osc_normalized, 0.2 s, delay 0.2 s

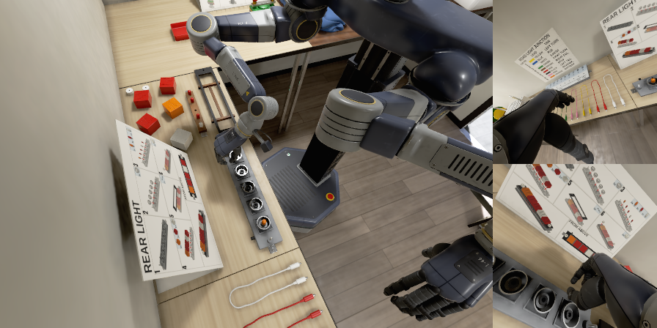R 460 -79 64, 0 0 -100, 96 -29 0, 0, tips 16 36 122, 16 59 123, 6 43 71, -10 40 64, -21 39 57. L 401 438 299, 0 0 -100, -100 0 0, 96, tips 15 12 123, 21 -106 124, 4 -106 125, -13 -107 122, -28 -104 102. Base. Camera 693 272 792, -33 -36 -87, -79 61 4

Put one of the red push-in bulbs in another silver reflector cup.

[-0.041, -0.294, -0.004, 0.000, 0.000, 0.000, 0.77, 0.000, 0.000, 0.000, 0.000, 0.000, 0.000, 0.000, 0.000, 0.000, 0.000, 0.000, 0.000, 0.000, 0.000, 0.000, 0.000, 0.000, 0.000, 0.000, 0.000, 0.000, -1.00, 0.000, 0.000, 0.000, 0.000, 0.000, 0.000, 0.000, 0.000, 0.000, 0.000, 0.000, 0.000, 0.000, 0.000, 0.000, 0.000, 0.000, 0.000]
